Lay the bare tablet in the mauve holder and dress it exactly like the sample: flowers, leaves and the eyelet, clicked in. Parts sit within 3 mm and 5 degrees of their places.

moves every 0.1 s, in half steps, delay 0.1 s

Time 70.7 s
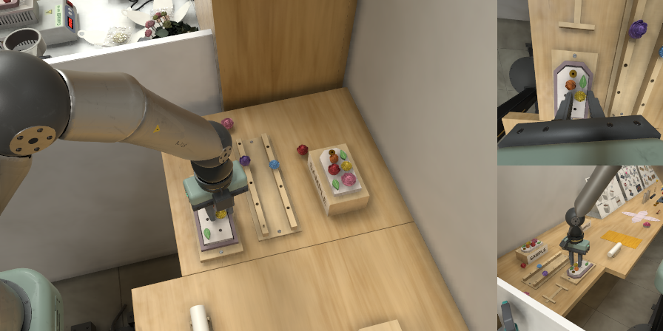C555 R480712371500600500591500540028e443582329

R528466526500506500500
R550472547500512500500e518518511
R568484568500516500500
R582496580500518500500
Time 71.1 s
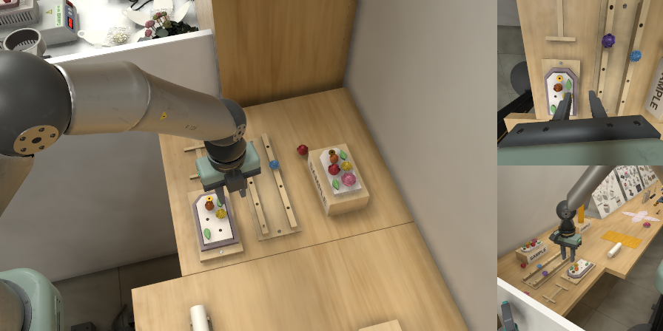C555 R488705378500600500594500535033e443582329

R589502585500518500500
R589500585500520500500
R587500583500520500500
R584502583501520499500
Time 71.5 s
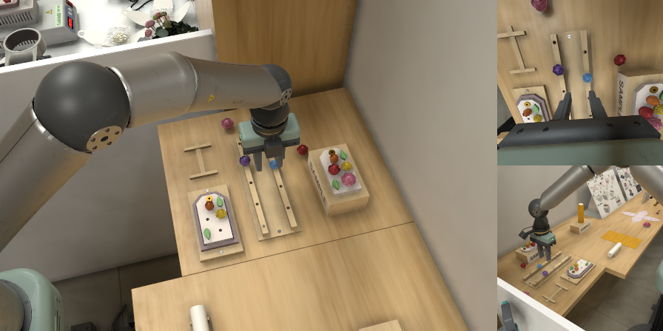C555 R508705397499600500598501520033e453596340

R576506574501518499500
R563510562500516497500
R540520539
R520524520
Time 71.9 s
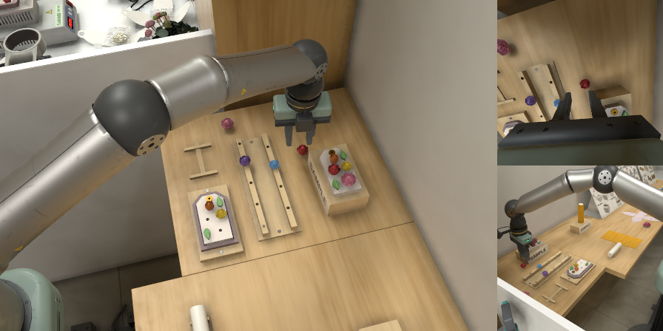C555 R523706412500600500600500508033e460616353

R510516505
R501506501500500500500
R500500500
hold
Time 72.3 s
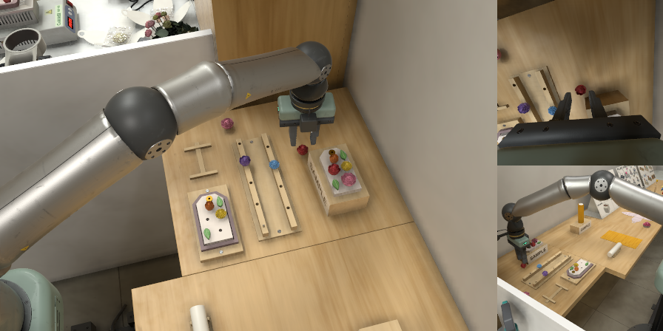C555 R524709414500600500600500507033e461622356

R500502500
R500510500
R501520501
R501524501
R500524500
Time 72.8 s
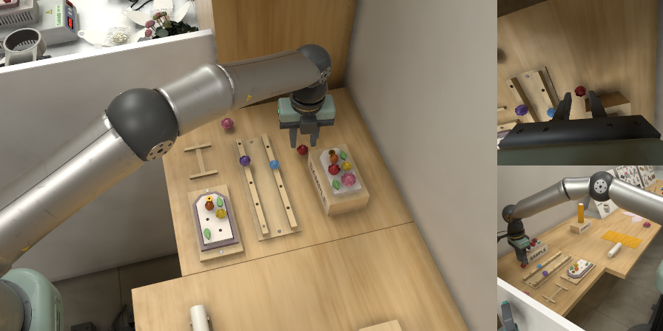C555 R525712414500600500600500507033e461624356

R500522500
R500518500
R500510500
hold
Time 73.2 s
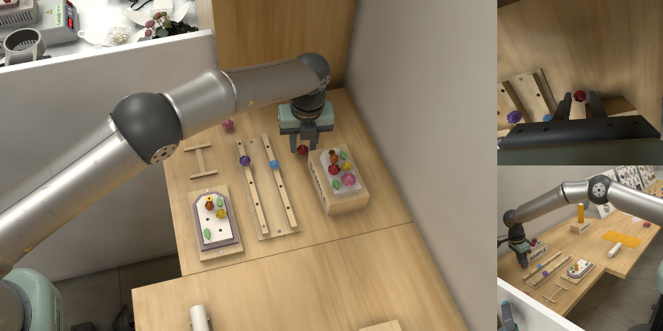C555 R525716414500600500600500507033e462626357

hold
R500500500500500500480
hold
hold
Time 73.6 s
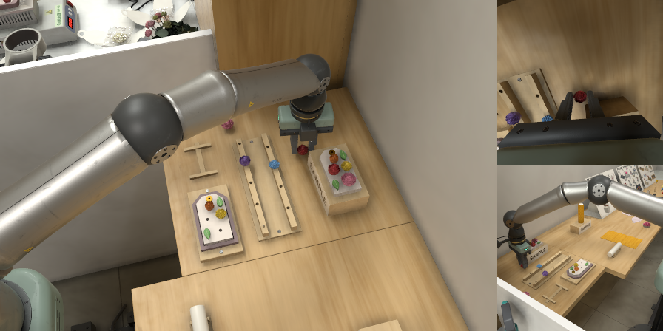C555 R525717414500600500600500507027e462626357

hold
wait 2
R500484500
R499466499
R495448494
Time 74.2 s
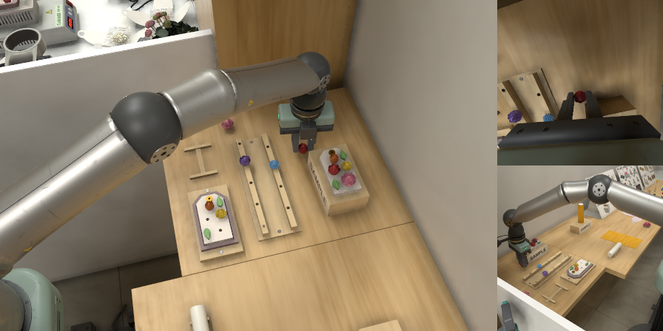C555 R525714414500600500600500507023e462626357

R488440489500502500500
R469446474500512500500
R450460456501522501500e474410456
R431476438501530501500e466404450
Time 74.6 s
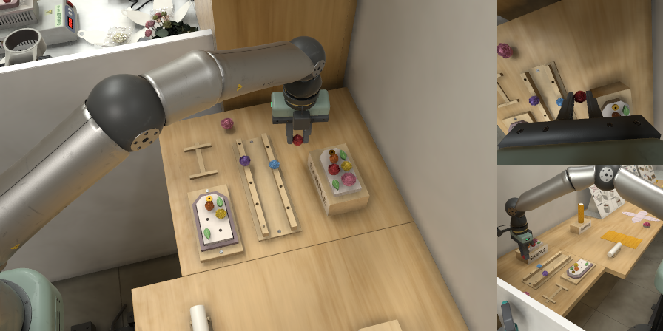C555 R519703409500600500600500501023e459614353

R419492427500534500500e455406452
R414500424499534501500
R412500423500534503500
R412500423499534501500
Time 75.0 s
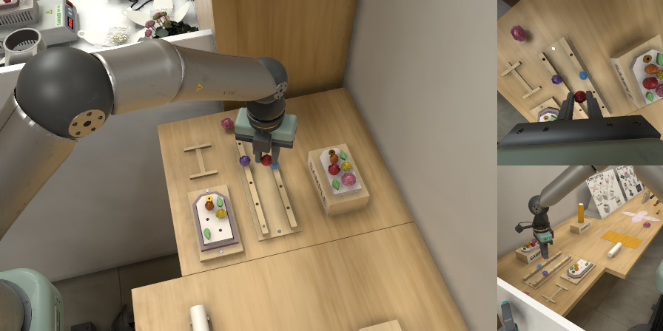C555 R502701393500600501597500476023e449593342

R412500423499532501500
R414502424499532501500
R419504427500532503500
R433512442500528503500
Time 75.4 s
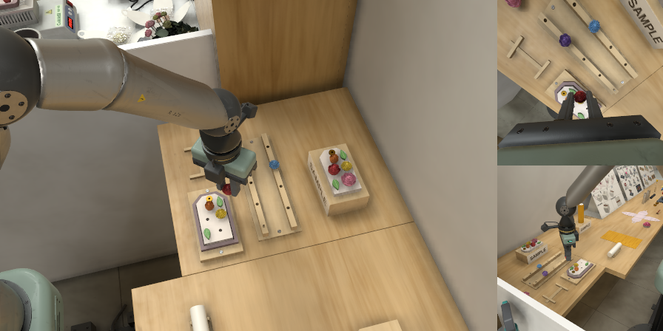C555 R482701376501600500588500452023e436579335

R453522459499520501500
R474530477
R489532491500502500500
R497520497
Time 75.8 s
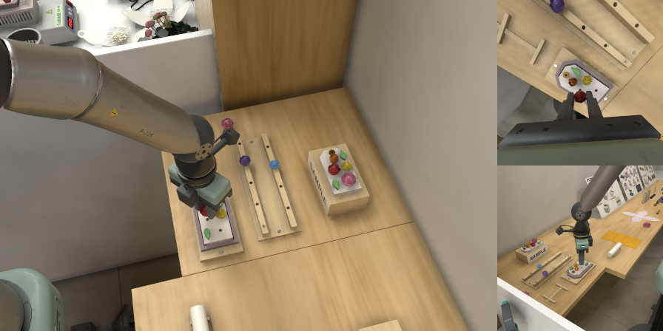C555 R474705368500600500581500441023e431575333

R500506500
hold
hold
R501502501
R501506501
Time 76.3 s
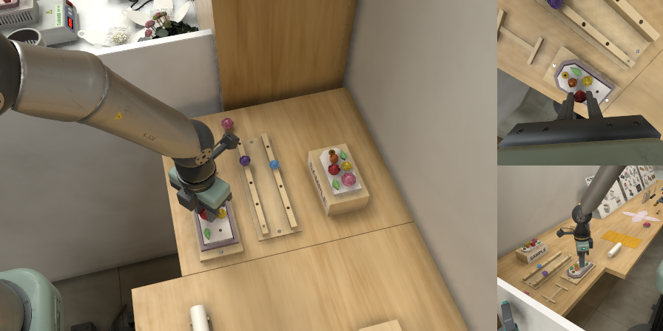C555 R473708368500600500581500441023e432576334

R503508500
R501508499
R500510500
R500510500
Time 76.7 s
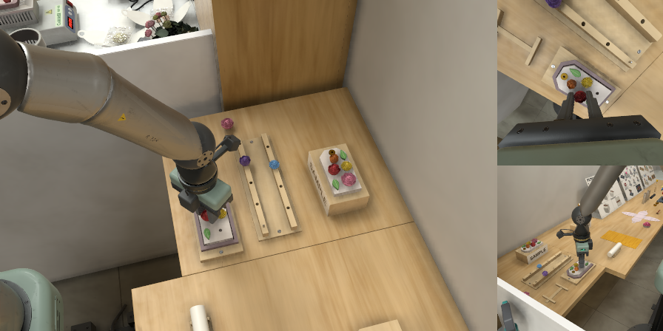C555 R474710368500600500581500441023e433577334

R500510500
R500510500
R500508500
hold
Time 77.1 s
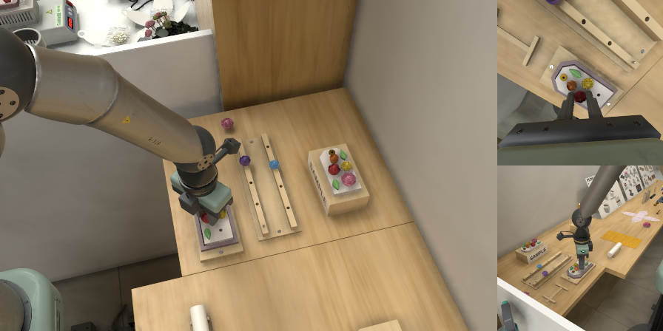C555 R474712368500600500581500441023e435578335

hold
R500500500
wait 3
R500500500500500500515
R500500500500500500507
hold
hold
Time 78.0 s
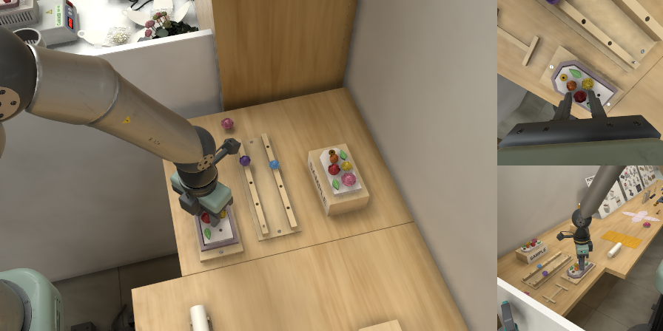C555 R474712368500600500581500441030e435578335

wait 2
R500486503
R501472507500498500508
R502468530500492500500
R508474557500484500500
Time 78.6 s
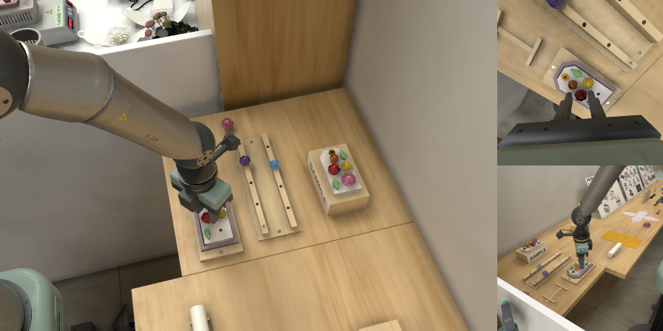C555 R474709369500600500581500442035e433577334

R511484584500474500500
R511494600499468501500
R513500608500466500500
R512500610500466500500
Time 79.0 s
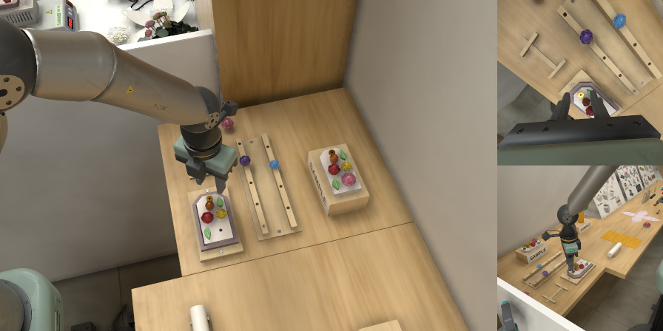C555 R476705386500600500590500457038e434580341

R512500607500468500500
R513500608501468499500
R513500608501468499500
R512502607500468500500
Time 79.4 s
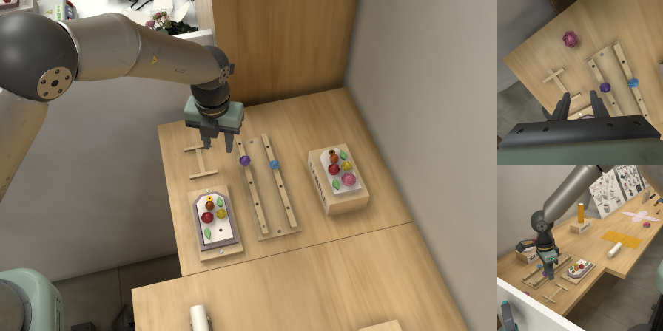C555 R479705411500600500598500482038e439589352

R510506593500470500500e520556544
R508510573501474499500
R507516544501484499500
R503522524
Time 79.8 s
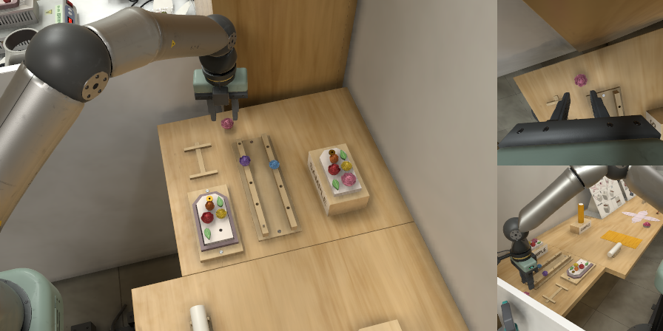C555 R481706431500600499600500505038e443602363

R501514510
R501504501
hold
hold
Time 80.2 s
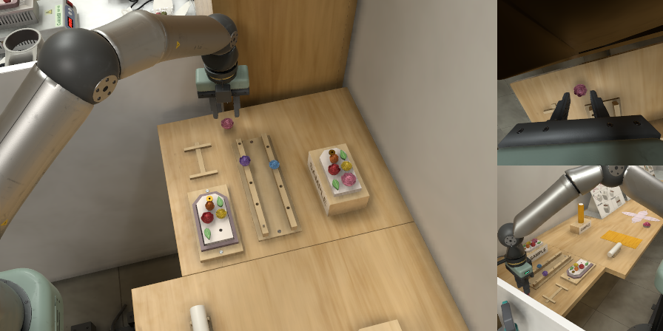C555 R481709434500600500600500507038e443605365

R500510500
R500522500
R500526500
R500522500
